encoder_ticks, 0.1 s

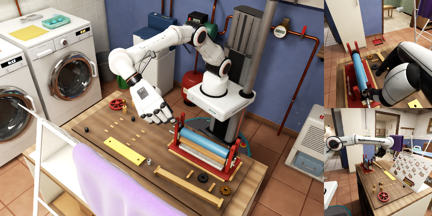R joints -2 38 57 9 118 -90, 621 216 209, -54 25 -80, 42 91 0, 21, tips 22 36 177, 21 97 178, 9 61 105, -14 57 93, -31 55 84. Torso joints 385. Base. Camera 1182 786 909, -51 -57 -64, -76 65 2
2024,2476,2696,2153,3390,1026,21,22,36,177,21,97,178,9,61,105,-14,57,93,-31,55,84,385,0,0,2048

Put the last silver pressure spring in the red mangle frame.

2042,2514,2682,2221,3276,1116,21,22,36,177,21,96,178,9,61,105,-14,57,93,-30,55,84,385,0,0,2048
